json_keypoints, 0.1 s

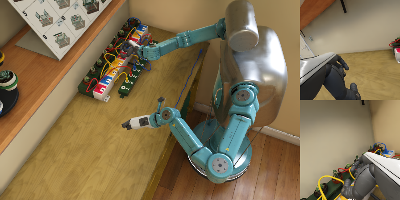R 694 -179 940, 84 16 -51, 21 -98 5, 14, tips 17 27 106, 17 68 107, 7 43 74. L 559 286 940, 35 -29 -89, -88 -42 -21, 28, tips 16 -17 107, 17 -76 108, 6 -44 74. Base. Camera 424 917 2035, 5 -58 -81, -100 -9 0
{"right": {"points": [592.4, -198.1, 1001.5, 690.1, -162.3, 939.3, 697.4, -195.4, 940.9], "thumb": [17.1, 26.7, 106.3], "index": [17.2, 67.8, 107.3], "middle": [6.6, 43.3, 73.8]}, "left": {"points": [517.4, 319.9, 1046.9, 538.2, 275.4, 934.8, 580.4, 295.6, 944.8], "thumb": [15.6, -17.3, 106.7], "index": [16.6, -76.1, 107.5], "middle": [6.3, -43.9, 74.3]}, "base": [0.0, 0.0, 0.000]}

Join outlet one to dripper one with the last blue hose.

{"right": {"points": [588.7, -199.0, 1017.7, 686.3, -163.4, 955.3, 693.5, -196.3, 956.9], "thumb": [17.1, 26.4, 106.2], "index": [17.1, 67.4, 107.3], "middle": [6.6, 43.7, 73.6]}, "left": {"points": [517.6, 319.7, 1046.4, 538.2, 275.3, 934.2, 580.4, 295.5, 944.2], "thumb": [15.5, -17.2, 106.7], "index": [16.6, -76.3, 107.6], "middle": [6.3, -43.9, 74.5]}, "base": [0.0, 0.1, 0.000]}
